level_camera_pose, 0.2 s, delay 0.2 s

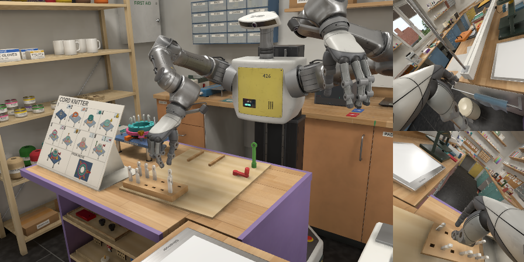R -116 394 962, -3 100 0, -72 -2 -69, 3, tips 16 36 134, 17 65 135, 7 47 80, -11 43 71. L 316 167 757, 0 100 0, -14 0 99, 104, tips 9 10 133, 25 -112 135, 7 -113 135, -11 -113 131. Base. Camera 1362, -1 30 96, 100 5 0
R471599490497600500428498431003t500500500i500500500m500500500r500500500 L579542439500600500486500599104t500500500i500500500m500500500r500500500 B500500500

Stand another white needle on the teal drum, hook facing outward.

R473601483497600497440496420003m499500500r500500499
